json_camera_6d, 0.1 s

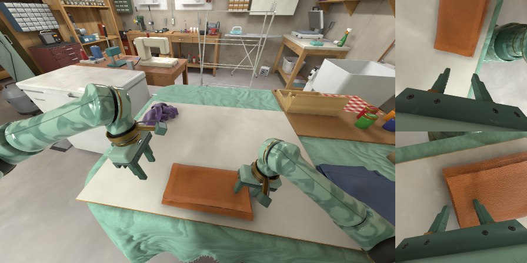R 169 210 476, -15 72 68, -98 -20 0, 56. L -151 105 403, 13 75 65, -14 66 -74, 51. Base. Head 8 42. Camera 1299, 0 -74 -67
{"right": {"position": [0.169, 0.210, 0.476], "rotation": [-0.131, 0.664, -0.736, -0.980, -0.197, -0.004], "gripper": 0.056}, "left": {"position": [-0.151, 0.105, 0.403], "rotation": [0.982, -0.007, -0.190, -0.139, 0.658, -0.740], "gripper": 0.051}, "base": [0.000, 0.000, 0.000], "head": [0.140, 0.732]}

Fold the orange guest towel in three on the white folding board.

{"right": {"position": [0.169, 0.214, 0.479], "rotation": [-0.131, 0.665, -0.736, -0.980, -0.197, -0.003], "gripper": 0.056}, "left": {"position": [-0.151, 0.106, 0.403], "rotation": [0.982, -0.007, -0.190, -0.139, 0.658, -0.740], "gripper": 0.051}, "base": [0.000, 0.000, 0.000], "head": [0.139, 0.731]}
